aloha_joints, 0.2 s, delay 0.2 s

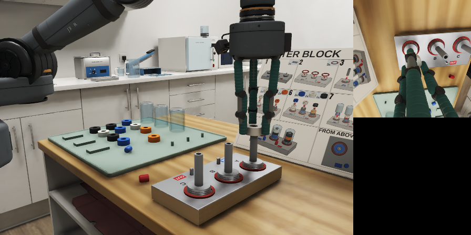R joints -4 53 51 44 -32 102 -31, 533 -354 116, 0 -1 -100, -76 -64 0, 33. Torso joints 718. Base. Camera 40 -687 267, 64 74 -22, 75 -66 -2
[-0.075, 0.934, 0.895, 0.767, -0.551, 1.774, -0.538, 0.26, 0.718, 0.000, 0.000, 0.000]

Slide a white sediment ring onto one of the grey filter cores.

[-0.083, 0.943, 0.905, 0.769, -0.544, 1.758, -0.533, 0.22, 0.718, 0.000, 0.000, 0.000]
